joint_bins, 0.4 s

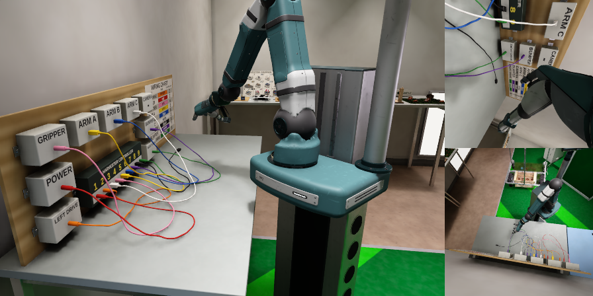R joints 94 7 139 -27 -65, -1 -495 219, -59 -54 -60, 67 -74 0, 72, tips 15 -12 123, 15 106 124, 6 43 75. Torso joints 635. Base. Camera 715 515 491, -59 -75 -31, -78 62 -1

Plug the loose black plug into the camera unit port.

129 158 102 125 127 134 128 141 130 128 115 130 128 128 128 128 128 128 128
